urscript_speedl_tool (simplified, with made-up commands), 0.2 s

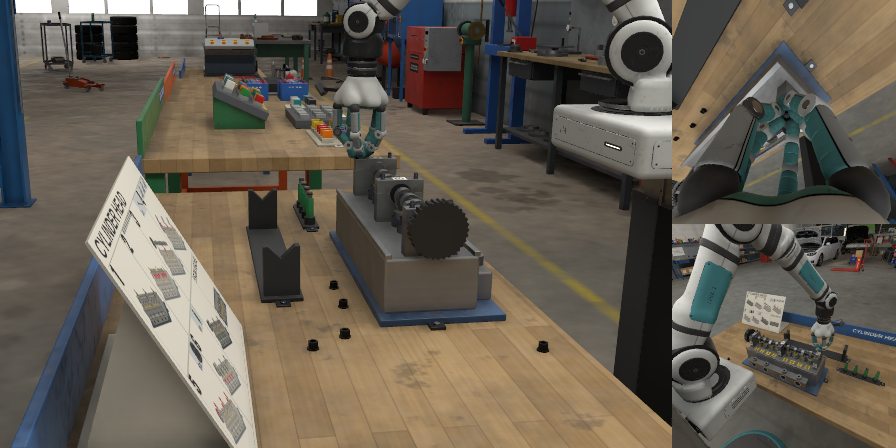R 50 277 1573, -1 100 0, 100 1 2, 11, tips 0 -11 146, 10 -14 147, 15 0 145, 5 14 144, -10 3 144. Base. Camera 466, 0 26 96, 100 -1 0

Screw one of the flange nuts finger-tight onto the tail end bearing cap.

speedl(in_tool([0.000, 0.002, -0.007, 0.00, 0.00, 0.00]), a=5)
rq_move(237)
set_thumb([0.000, -0.031, 0.013])
set_index([0.041, -0.023, 0.021])
set_middle([0.030, 0.018, 0.015])
set_ring([-0.010, 0.036, 0.017])
set_little([-0.028, -0.005, 0.015])
set_base([0.000, 0.000, 0.00])
